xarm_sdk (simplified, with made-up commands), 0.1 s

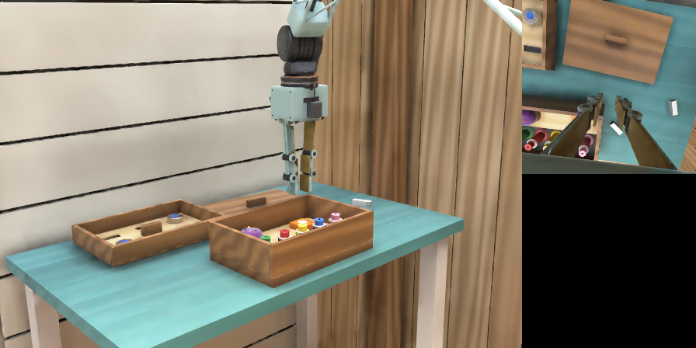R 360 -824 103, 1 0 -100, -76 -65 -1, 33. Base. Camera 442 604 484, 1 -97 -24, -100 0 -2
arm.set_servo_cartesian([359.7, -824.5, 102.7, -179.4, -0.2, -49.1])
arm.set_gripper_position(158)
base.move(0.0, 0.0, 0.0)

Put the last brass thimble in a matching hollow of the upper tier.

arm.set_servo_cartesian([316.7, -844.5, 91.7, -180.1, -0.1, -49.2])
base.move(0.1, 0.1, 0.0)
